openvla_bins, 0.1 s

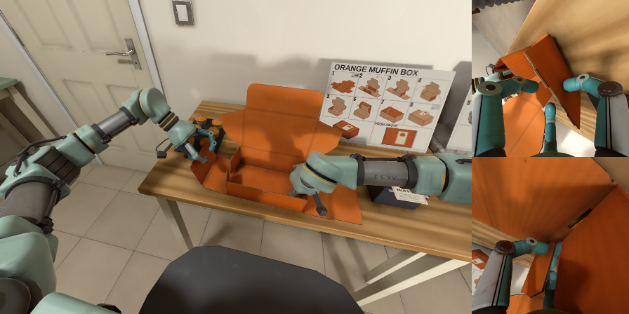R 214 88 641, 13 24 96, -97 -18 17, 1, tips 0 -11 132, 7 5 132, -5 4 131. L -93 1 639, 65 65 38, -71 35 62, 42, tips 0 31 134, 24 -14 133, -24 -14 132. Base. Head 14 44. Camera 522, 0 -72 -70

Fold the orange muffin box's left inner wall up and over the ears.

128 128 128 128 128 128 1 128 128 128 128 128 128 128 128 128 128 132 131 130 124 132 73 128 127 127 128 128 128 128 128 128 128 128 128 128 128
